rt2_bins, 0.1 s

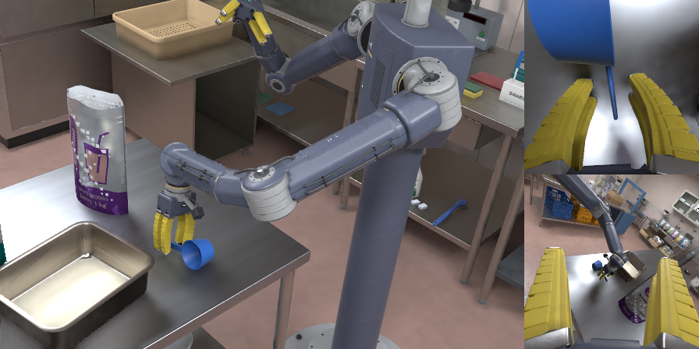R 410 -252 470, 15 98 -15, 91 -7 41, 110. L 629 134 16, 9 22 -97, 79 57 21, 47. Camera 713 1539 1163, -18 -82 -54, -98 17 7

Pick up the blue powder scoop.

0 128 128 128 128 128 128 0 128 128 128 127 127 128 239
